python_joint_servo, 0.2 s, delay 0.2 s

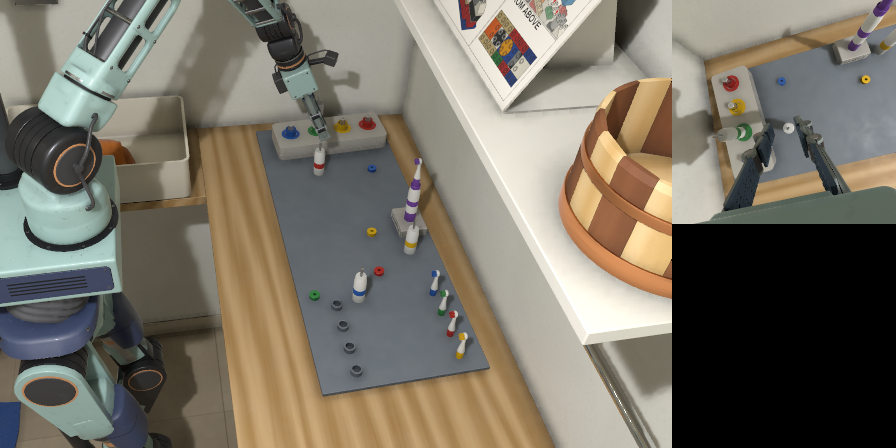R joints -37 45 7 94 -41 31 75, 533 358 144, 38 0 -93, 0 -100 0, 37. Torso joints 434. Base. Camera 204 -951 1132, 20 69 -69, 97 -22 6
arm.servo_j([-0.642, 0.782, 0.128, 1.635, -0.712, 0.543, 1.303])
arm.gripper.move(0.037)
torso.move(0.434)
base.move(0.000, 0.000, 0.000)

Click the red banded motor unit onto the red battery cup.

arm.servo_j([-0.683, 0.798, 0.078, 1.659, -0.750, 0.498, 1.361])
